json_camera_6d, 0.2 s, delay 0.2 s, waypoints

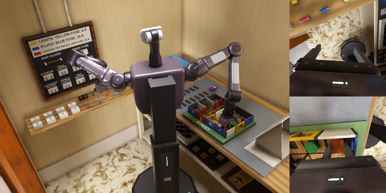R 542 218 1633, 9 78 62, -83 40 -39, 35. L -311 -2 1907, 8 83 56, 99 -15 8, 110. Base. Camera 1189, -8 -83 -56
{"right": {"position": [0.542, 0.218, 1.633], "rotation": [0.555, 0.474, -0.683, -0.827, 0.403, -0.392], "gripper": 0.035}, "left": {"position": [-0.311, -0.002, 1.907], "rotation": [-0.150, -0.542, 0.827, 0.985, -0.149, 0.081], "gripper": 0.110}, "base": [0.000, 0.000, 0.000]}

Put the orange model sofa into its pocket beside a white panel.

{"right": {"position": [0.541, 0.219, 1.633], "rotation": [0.555, 0.472, -0.685, -0.827, 0.403, -0.392], "gripper": 0.026}, "left": {"position": [-0.312, -0.001, 1.908], "rotation": [-0.150, -0.542, 0.827, 0.985, -0.150, 0.081], "gripper": 0.110}, "base": [0.000, 0.000, 0.000]}
